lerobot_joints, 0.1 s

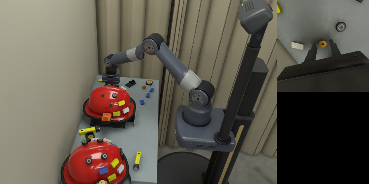R joints 26 62 59 0 59 -116, 582 -257 26, 0 0 -100, -100 0 0, 41. Torso joints 495. Base. Camera 362 1166 1125, 2 -79 -61, -100 -7 5
{"j1.pos": 26.3, "j2.pos": 62.1, "j3.pos": 58.6, "j4.pos": 0.3, "j5.pos": 59.3, "j6.pos": -116.3, "grip.pos": 38, "t1.pos": 494.7, "forward.pos": 0.0, "left.pos": 0.0, "turn_left.pos": 0.0}

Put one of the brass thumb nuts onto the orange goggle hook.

{"j1.pos": 26.4, "j2.pos": 62.5, "j3.pos": 59.3, "j4.pos": 0.3, "j5.pos": 57.6, "j6.pos": -116.3, "grip.pos": 1, "t1.pos": 494.8, "forward.pos": 0.2, "left.pos": 0.2, "turn_left.pos": 0.0}
